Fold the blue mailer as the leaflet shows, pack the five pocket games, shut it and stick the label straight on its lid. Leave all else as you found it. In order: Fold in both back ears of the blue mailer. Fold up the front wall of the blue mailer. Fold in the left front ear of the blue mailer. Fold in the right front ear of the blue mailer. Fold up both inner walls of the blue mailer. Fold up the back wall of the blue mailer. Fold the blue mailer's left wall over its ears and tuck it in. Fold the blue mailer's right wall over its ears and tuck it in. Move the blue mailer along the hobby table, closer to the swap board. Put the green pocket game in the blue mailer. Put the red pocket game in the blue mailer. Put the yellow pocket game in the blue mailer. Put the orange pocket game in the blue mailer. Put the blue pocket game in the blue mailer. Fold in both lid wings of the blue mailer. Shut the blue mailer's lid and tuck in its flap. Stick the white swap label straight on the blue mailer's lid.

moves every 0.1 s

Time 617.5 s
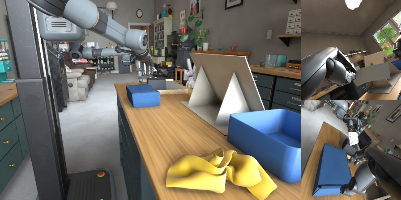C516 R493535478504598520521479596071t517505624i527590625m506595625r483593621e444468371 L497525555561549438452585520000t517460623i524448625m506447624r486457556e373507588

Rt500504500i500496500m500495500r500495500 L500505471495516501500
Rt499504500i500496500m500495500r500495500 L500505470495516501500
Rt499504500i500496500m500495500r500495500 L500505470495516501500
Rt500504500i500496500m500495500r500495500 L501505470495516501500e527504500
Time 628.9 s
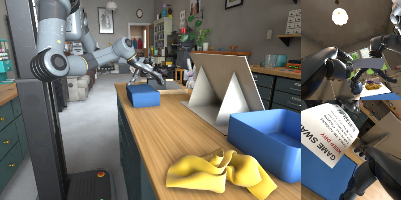C516 R495548483498600500595502530096t517464607i532630607m506631608r480630604e422514401 L496532515503532405467590530020t525434609i528400625m506396625r487460566e407514579

R498521505500504500500
R498521504
R499517503
R499514501
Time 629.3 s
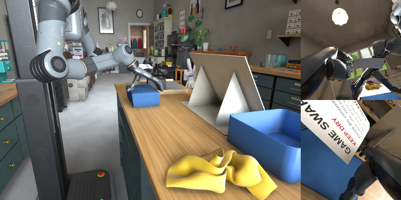C516 R494557485498600500596502527096t517464607i532630606m506631608r480630604e420516404 L496532515503532405467590529020t525434609i528400625m506396625r487460566e407514579

R500510500
R500506500
hold
L501500500
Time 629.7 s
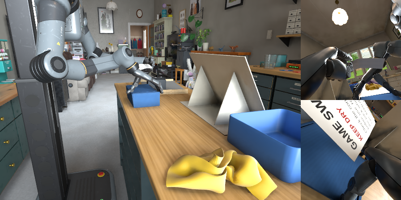C516 R494559485497600500596503527096t517463606i532630606m506631608r480630604e420516404 L496532515503532405467590530020t525434609i528400625m506396625r487460566e407514579

hold
hold
Rt500503502i500496504m500497503r500497503
Rt500507507i499490508m500491508r501491508
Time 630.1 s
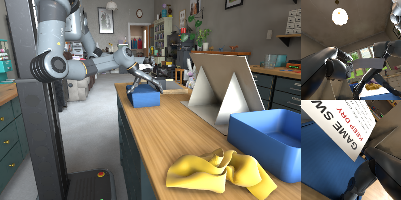C516 R494559485497600500596503527096t517463606i532628608m506629609r480629606e421516404 L496531515503532405467590530020t525434609i528400625m506396625r487460566e407514579

Rt500512510i498487510m500488510r501488510
Rt500508507i500498501m500488509r501487509
Rt500505503i500497501m500500499r500497501
Rt500506503i500496501r500497501
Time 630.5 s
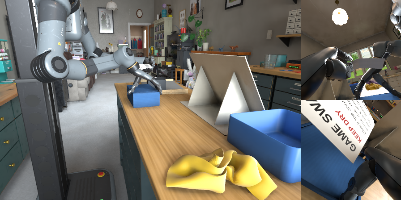C516 R494558485498600500596502527096t516466610i531624611m506623615r480623611e421516404 L496532515503532405467590529020t525434609i528400625m506396625r487460566e407514579

Rt500508505i500496503m500502497
Rt500508505i500497502m500500499r500499500
Rm500499500
Ri500496502
R499504499i500496502r500499500
R499503499
R499502499e501498496
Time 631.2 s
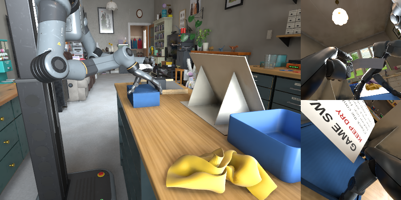C516 R494558485497600500596503527096t516466610i531624612m506623613r480624610e421516404 L496532515503532405467590529020t525434609i528399625m506396625r487460566e407514579

R500502499500497499500
R502502500500494499500
R504502500500491499500i500497502r499500500
R506502501500488499500
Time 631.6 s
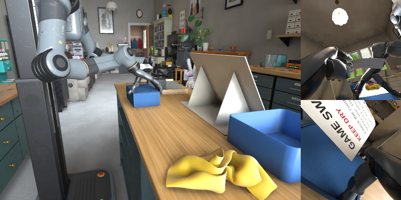C516 R495558485497600500594503534096t517467610i531623612m506623613r480623610e424514402 L496531515503532405467590530020t525434609i529399625m506396625r487460566e407514579

R507502501500487498500
R507502502500486498500
R506502502501487499500
R505502502501488499500
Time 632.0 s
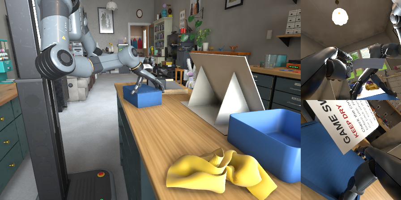C516 R497558486498600499586502551096t517466610i531624612m506623613r480624610e430511398 L496531515503532405467590530021t525434609i529399625m506396625r487460566e407514579

R505502502500490499500
R504502502500492499500t498507504i501497502
R502502501501495499500i501497502
R501502500i501496502
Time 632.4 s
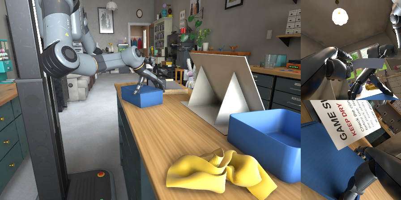C516 R499558487498600498580502560096t517467610i531624612m506623613r480624610e433510396 L496531515503532405467590530021t525434609i529399625m506396625r487460566e407514579

Ri501496502
Ri501496502
Rt499504503i501498501
Rt500501501i500499500
Rt500500499i500501499m500501499
Rt500499499i500502499m500502499r500502499
Rt500499498i500503498m500503498r500503498
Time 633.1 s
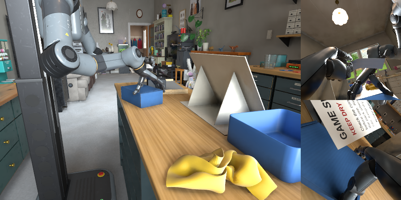C516 R499558487498600499580502560096t517465608i531625611m506624613r480624610e433510396 L496531515503532405467590529021t525434609i529399625m506396625r487460566e407514579

Rt500498498i500503497m500503497r500504497
Rt500497497i501505495m500505495r499505495
Rm500505496
Ri500502498
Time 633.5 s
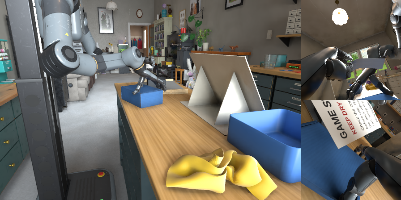C516 R499558487499600499580502561096t517463606i532630606m506630608r480630604e433509396 L496531515503532405467590529021t525434609i529398625m506396625r487460566e407514579

hold
Rr500501500
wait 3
R500499499t499499499
R501496498
R502492496
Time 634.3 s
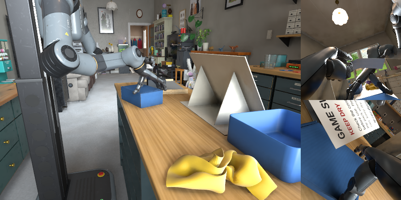C516 R499557486499600499579502561096t517463606i532630606m506631608r479631604e433509396 L496532515503532405467590529021t525434609i529398625m506396625r487460566e407514579

R504485494
R506481491t501500500
R509480486
R512482482
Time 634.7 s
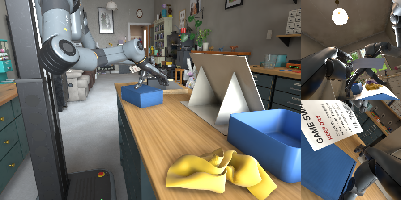C516 R502549481499600499579501561096t517463606i532630606m506631608r479631604e435506392 L496531515503532405467590529021t525434609i529398625m506396625r487460566e407514579

R515487479
R515492479
R509496486
hold
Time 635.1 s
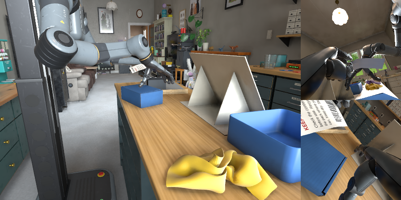C516 R507546474499600499579501561096t517463606i532630606m506631608r479631604e436501387 L496532515503532405467590530021t525434609i529398625m506396625r487460566e407514579

R500500500
hold
hold
R497498500501497499500t500503502i500497503m500497503r500496503 L498503500501498501500e496499504
